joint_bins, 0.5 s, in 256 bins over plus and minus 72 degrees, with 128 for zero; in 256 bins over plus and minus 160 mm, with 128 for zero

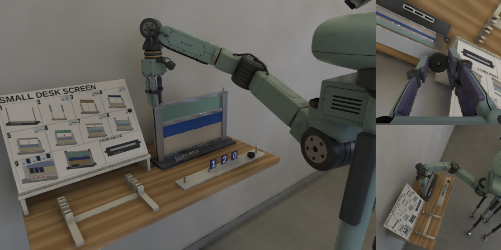R joints 15 111 -74 60 -79 113 -155, 796 170 1068, 0 0 -100, -41 91 0, 30. Torso joints 612. Base. Camera -51 633 1310, 77 -54 -34, -59 -81 -3

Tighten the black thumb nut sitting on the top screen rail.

129 131 122 128 134 125 228 43 128 128 128 128
